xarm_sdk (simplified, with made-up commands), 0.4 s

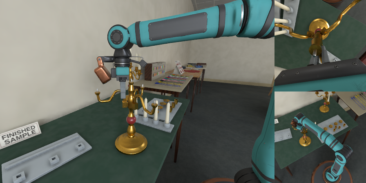R 511 348 246, 0 -1 -100, -87 49 0, 10. Base. Camera 67 605 411, 77 -58 -28, -60 -80 1
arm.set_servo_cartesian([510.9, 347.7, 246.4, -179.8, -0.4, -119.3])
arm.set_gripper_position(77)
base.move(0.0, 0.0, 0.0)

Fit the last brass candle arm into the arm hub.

arm.set_servo_cartesian([511.4, 347.7, 230.8, -179.8, -0.2, -119.3])
arm.set_gripper_position(0)
base.move(0.0, -0.1, 0.0)
